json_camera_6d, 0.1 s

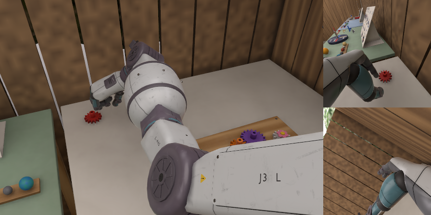R 475 -194 745, -99 -14 6, 14 -66 74, 119, tips 21 -14 152, 30 130 154, 6 130 155. L -187 -11 970, -11 51 85, 93 -25 27, 18, tips 21 -31 153, 23 -85 155, 8 -54 92. Camera 667, -2 -79 -62
{"right": {"position": [0.475, -0.194, 0.745], "rotation": [0.064, -0.738, -0.672, 0.135, -0.661, 0.738], "gripper": 0.119, "thumb": [0.021, -0.014, 0.152], "index": [0.030, 0.130, 0.154], "middle": [0.006, 0.130, 0.155]}, "left": {"position": [-0.187, -0.011, 0.970], "rotation": [-0.351, -0.825, 0.442, 0.929, -0.250, 0.272], "gripper": 0.018, "thumb": [0.021, -0.031, 0.153], "index": [0.023, -0.085, 0.155], "middle": [0.008, -0.054, 0.092]}}

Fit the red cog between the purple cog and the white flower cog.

{"right": {"position": [0.475, -0.194, 0.745], "rotation": [0.064, -0.737, -0.672, 0.134, -0.661, 0.738], "gripper": 0.119, "thumb": [0.021, -0.013, 0.152], "index": [0.030, 0.130, 0.154], "middle": [0.006, 0.130, 0.155]}, "left": {"position": [-0.232, -0.013, 0.985], "rotation": [-0.404, -0.813, 0.421, 0.903, -0.281, 0.325], "gripper": 0.018, "thumb": [0.021, -0.031, 0.153], "index": [0.023, -0.085, 0.155], "middle": [0.008, -0.054, 0.093]}}
